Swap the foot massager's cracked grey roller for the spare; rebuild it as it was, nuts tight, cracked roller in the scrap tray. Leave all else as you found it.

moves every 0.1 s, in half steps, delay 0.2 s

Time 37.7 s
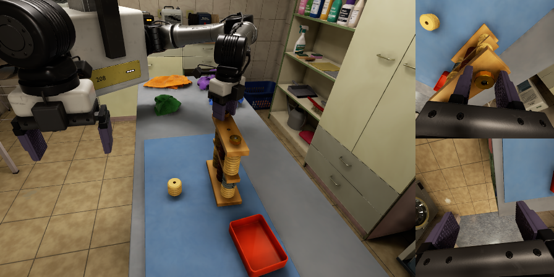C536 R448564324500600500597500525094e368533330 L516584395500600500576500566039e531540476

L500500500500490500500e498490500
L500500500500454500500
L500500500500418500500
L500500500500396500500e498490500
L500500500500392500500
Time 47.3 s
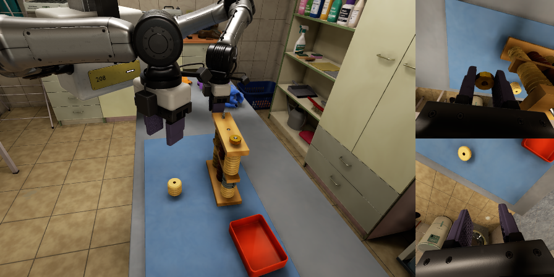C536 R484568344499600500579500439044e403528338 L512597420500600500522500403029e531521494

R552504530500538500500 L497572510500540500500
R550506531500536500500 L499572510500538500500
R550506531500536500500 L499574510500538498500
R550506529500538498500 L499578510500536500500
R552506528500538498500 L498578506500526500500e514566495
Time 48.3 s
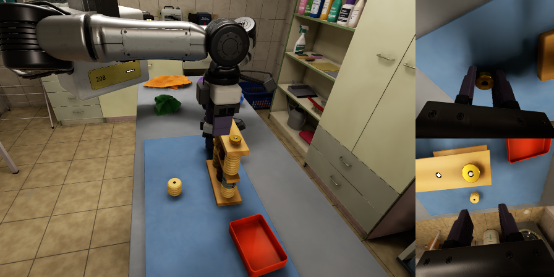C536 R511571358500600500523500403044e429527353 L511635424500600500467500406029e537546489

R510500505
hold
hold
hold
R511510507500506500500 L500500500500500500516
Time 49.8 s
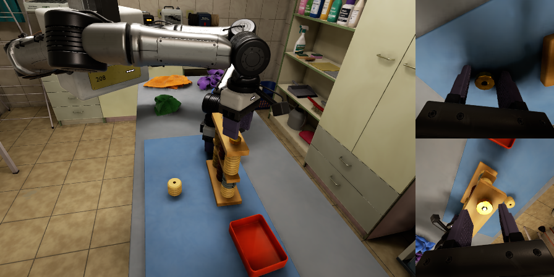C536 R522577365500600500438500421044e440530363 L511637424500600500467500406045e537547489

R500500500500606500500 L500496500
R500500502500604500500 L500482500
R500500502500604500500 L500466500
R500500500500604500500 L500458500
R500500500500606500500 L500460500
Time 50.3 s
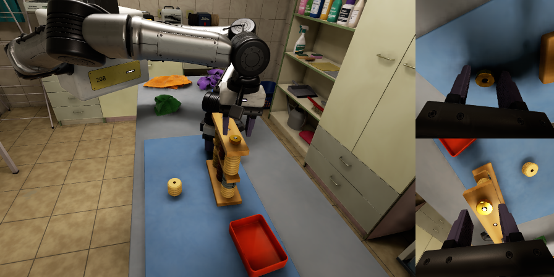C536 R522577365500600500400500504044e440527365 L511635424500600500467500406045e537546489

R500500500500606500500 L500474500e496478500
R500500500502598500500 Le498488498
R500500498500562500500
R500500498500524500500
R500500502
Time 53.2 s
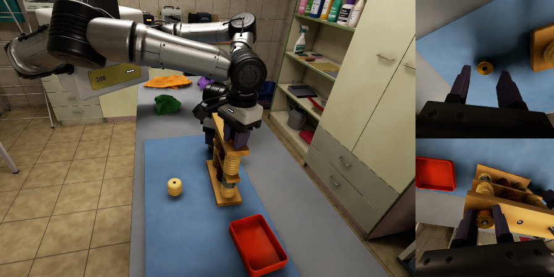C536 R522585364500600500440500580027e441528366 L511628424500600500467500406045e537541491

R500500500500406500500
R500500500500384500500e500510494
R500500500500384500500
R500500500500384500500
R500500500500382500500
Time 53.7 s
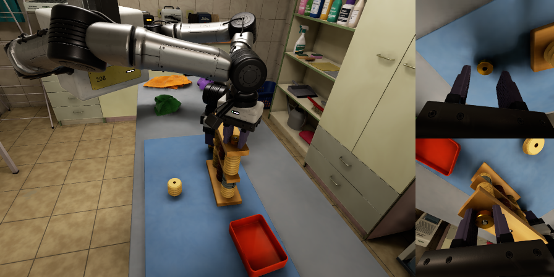C536 R522585364500600500408500538027e441529364 L511628424500600500467500406045e537541491

R500500500500384500500
R500500500500384500500
R500500500500384500500
R500500500500382500500
R500500500500384500500
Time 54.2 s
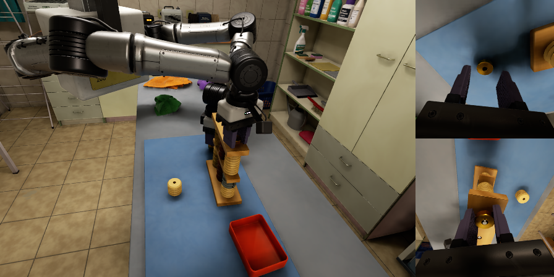C536 R522585364500600500420500440027e440533363 L511628424500600500467500406045e537541491

R500500500500384500500
R500500500500382500500e500504498
R500500500500384500500
R500500500500384500500
R500500500500384500500
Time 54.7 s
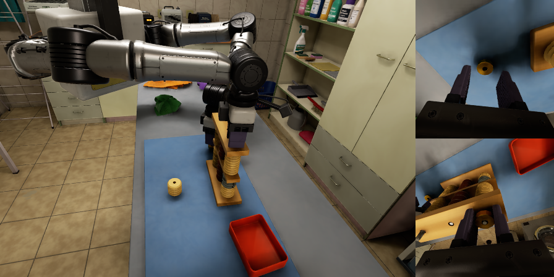C536 R522585364500600500513500401027e440536361 L511628424500600500467500406045e537541491

R500500500500384500500
R500500500500382500500
R500500500500382500500
R500500500500384500500
R500500500500384500500
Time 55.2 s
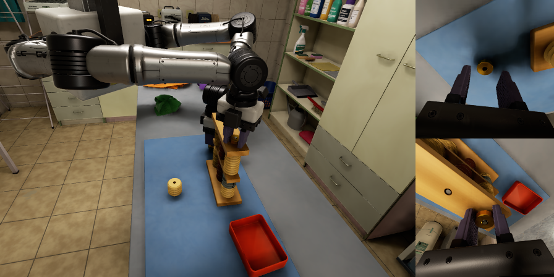C536 R522585365500600500592500461027e440539360 L511628424500600500467500406045e537541491

R500500500500384500500
R500500500500382500500
R500500500500384500500
R500500500500382500500
R500500500500390500511e500502500
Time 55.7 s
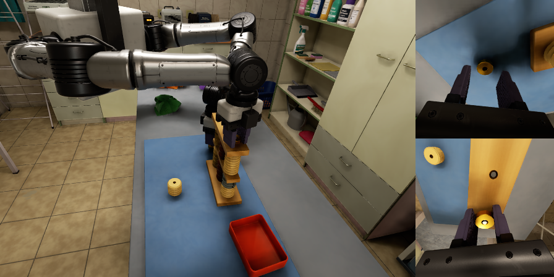C536 R522585365500600500580500560027e440541360 L511628424500600500467500406045e537541491

R500500500500428500500
R500500500500468500500
hold
hold
hold
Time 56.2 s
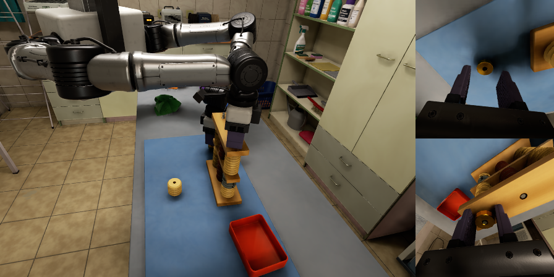C536 R522585364500600500518500598038e440542359 L511628424500600500467500406045e537541491

hold
R500500500500546500500
R500500500500592500500
R500500500500612500500
R500500500500614500500
R500500500500614500500
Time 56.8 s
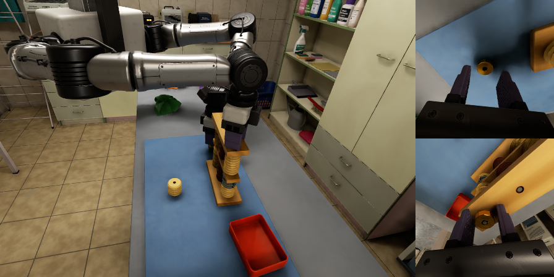C536 R522585364500600500547500588038e440542359 L511628424500600500467500406045e537541491

R500500500500614500500e500486504
R500500500500614500500
R500498500500614500500
R500500500500616500500
R500500500500614500500
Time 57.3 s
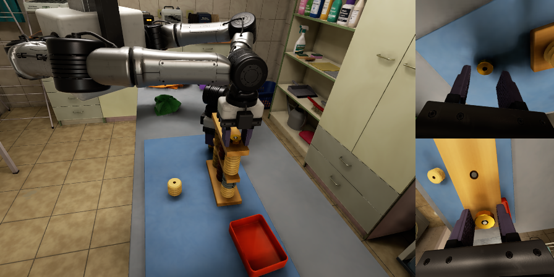C536 R522585364500600500600500506038e440539360 L511628424500600500467500406045e537541491

R500500500500614500500
R500500500500614500500
R500500500500614500500
R500500500500614500500e500484506
R500500500500614500500
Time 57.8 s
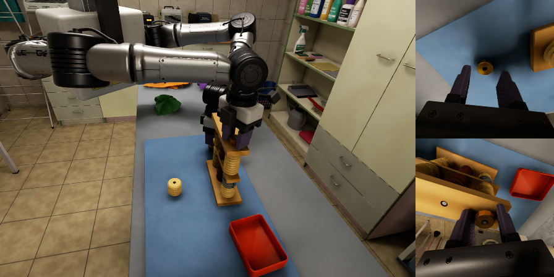C536 R522585364500600500557500418038e440537361 L511628424500600500467500406045e537541491

R500498500500614500500
R500500500500614500500
R500500500500616500500
R500500502500614500500
R500500500500614500500
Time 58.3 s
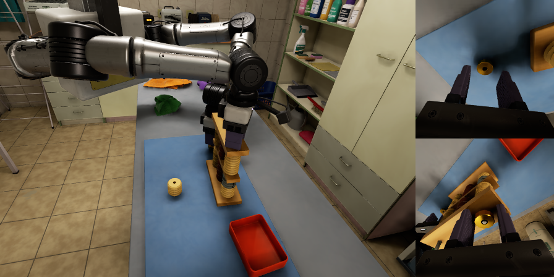C536 R522585364500600500459500409038e440534362 L511628424500600500467500406045e537541491

R500500500500614500500
R500500498500614500500
R500498500500614500500
R500500500500606500461e503482510
R500500502500568500500
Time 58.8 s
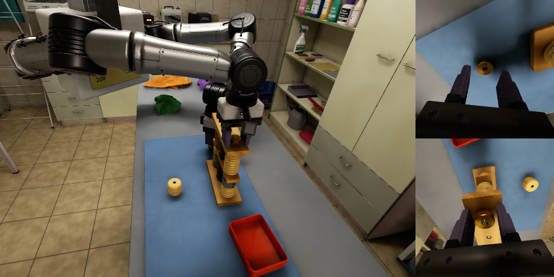C536 R522585364500600500401500487038e440532363 L511628424500600500467500406045e537541491

hold
R500500500500500500500
R500500500500488500500
R500500500500454500500
R500500500500416500500
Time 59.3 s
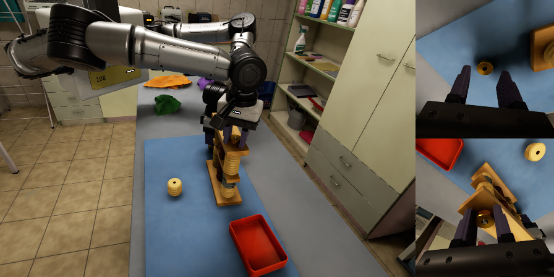C536 R522585365500600500407500536029e440529364 L511628424500600500467500406045e537541491

R500500500500392500500
R500500500500386500500
R500500500500384500500
R500500500500384500500
R500500500500384500500
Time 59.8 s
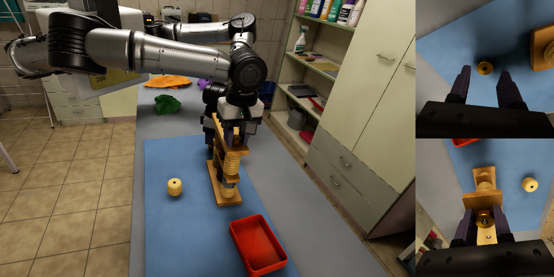C536 R522585365500600500406500466029e440532363 L511628424500600500467500406045e537541491

R500500500500382500500
R500500500500384500500
R500500500500384500500e500502500
R500500500500382500500
R500500500500384500500
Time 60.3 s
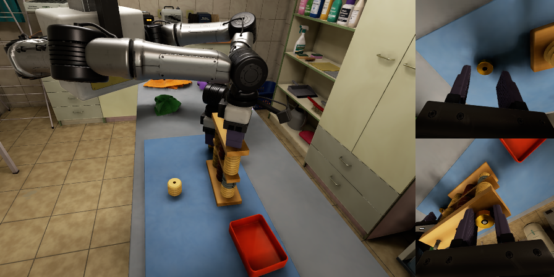C536 R522585364500600500472500404029e440536361 L511628424500600500467500406045e537541491

R500500500500384500500
R500500500500384498500
R500500500500384498500
R500500500500384500500
R500500500500384500500
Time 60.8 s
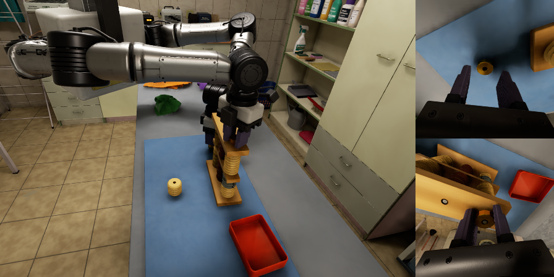C536 R522584364500600500576500435029e440538361 L511628424500600500467500406045e537541491

R500500500500384500500
R500500500500384500500
R500500500502382500500
R500500500500382500500
R500500500500384500500
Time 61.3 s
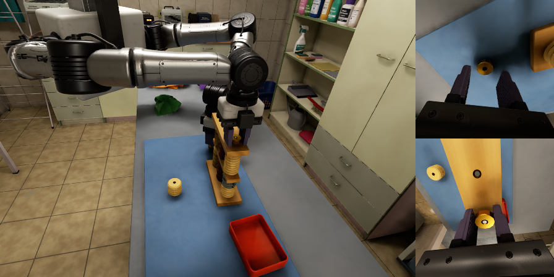C536 R522584364500600500595500532029e440540360 L511628424500600500467500406045e537541491

R500500500502384500500
R500500500500392500510
R500500500500428500500
R500500500502468500500
hold
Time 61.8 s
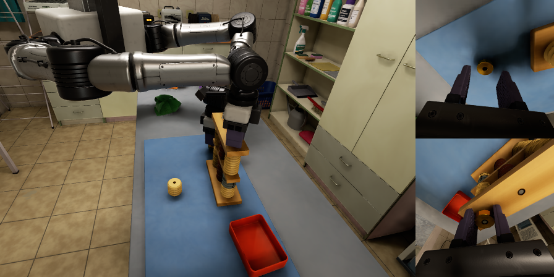C536 R522584364500600500521500598029e440542359 L511628424500600500467500406045e537541491

hold
hold
hold
hold
R500500500500542500500e500490502
R500500500500586500500
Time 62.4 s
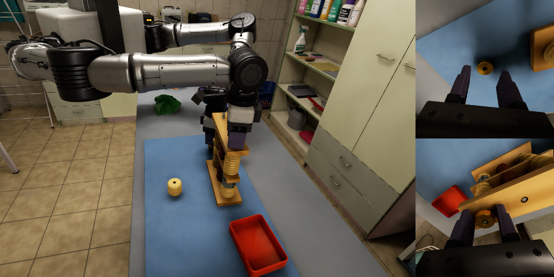C536 R522584364500600500507500600039e440543359 L511628424500600500467500406045e537541491

R500500500500606500500
R500500500500608500500
R500500500500608500500
R500500500500608500500
R500500500500608500500
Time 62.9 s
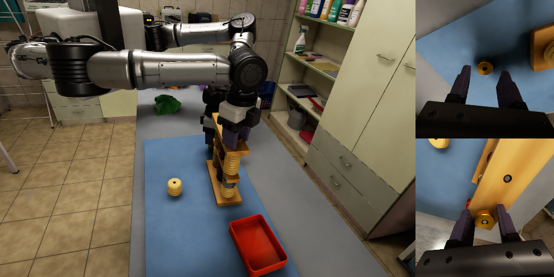C536 R522584364500600500575500566039e440541360 L511628424500600500467500406045e537541491

R500500500500608500500
R500500500500608500500
R500500500500608500500e500486504
R500498500500608500500
R500498500500606500500
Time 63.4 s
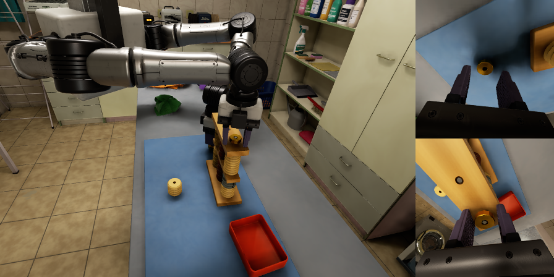C536 R522585364500600500597500476039e440540360 L511628424500600500467500406045e537541491

R500502500502608500500
R500500500500608500500
R500500500500608500500
R500498500500606500500
R500500500500606500500
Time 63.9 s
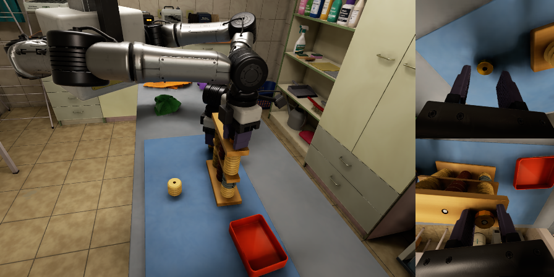C536 R522584364500600500536500407039e440537361 L511628424500600500467500406045e537541491

R500500500500608500500e500486506
R500502500500608500500
R500500500500608500500
R500498502500606500500
R500500500500608500500
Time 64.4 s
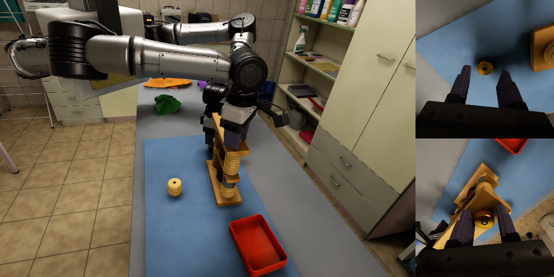C536 R522585364500600500443500418039e440534362 L511628424500600500467500406045e537541491

R500500500500608500500
R500500500500608500500
R500498500500608500500e501482510
R500500500500600500461
R500500500500562500500
